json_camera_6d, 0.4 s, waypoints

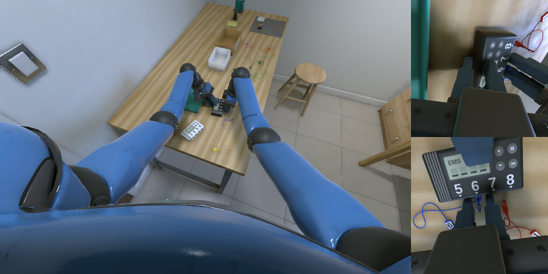R 117 -156 874, -14 45 88, 25 -85 47, 19. L 42 -185 883, 55 51 66, 80 -10 -60, 21. Camera 708, 0 -49 -87
{"right": {"position": [0.117, -0.156, 0.874], "rotation": [-0.958, -0.285, -0.011, 0.246, -0.847, 0.472], "gripper": 0.019}, "left": {"position": [0.042, -0.185, 0.883], "rotation": [0.242, -0.852, 0.464, 0.798, -0.098, -0.595], "gripper": 0.021}}

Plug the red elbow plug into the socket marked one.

{"right": {"position": [0.119, -0.162, 0.868], "rotation": [-0.959, -0.284, -0.007, 0.247, -0.845, 0.474], "gripper": 0.028}, "left": {"position": [0.046, -0.183, 0.881], "rotation": [0.243, -0.847, 0.473, 0.814, -0.087, -0.574], "gripper": 0.019}}
